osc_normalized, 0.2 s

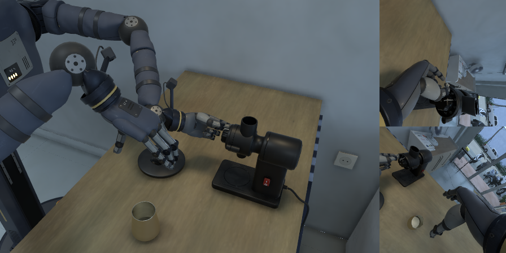R 568 -252 287, 0 0 -100, 100 0 0, 96, tips 15 -12 123, 21 106 124, 4 106 125, -13 107 122, -28 104 102. L 732 21 166, 97 -24 0, -20 -82 53, 10, tips 17 -29 124, 15 -65 125, 6 -44 69, -10 -40 65, -21 -39 59. Base. Camera 730 -697 717, -12 78 -61, 99 16 1

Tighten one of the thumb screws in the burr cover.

[0.000, 0.000, 0.000, 0.000, 0.000, 0.000, -1.00, 0.000, 0.000, 0.000, 0.000, 0.000, 0.000, 0.000, 0.000, 0.000, 0.000, 0.000, 0.000, 0.000, 0.000, 0.000, 0.000, 0.000, 0.000, 0.000, 0.000, 0.000, 0.77, -0.011, -0.004, -0.002, 0.000, 0.000, 0.000, 0.000, 0.001, 0.008, 0.000, 0.000, 0.000, 0.000, 0.000, 0.000, 0.000, 0.000, 0.000]
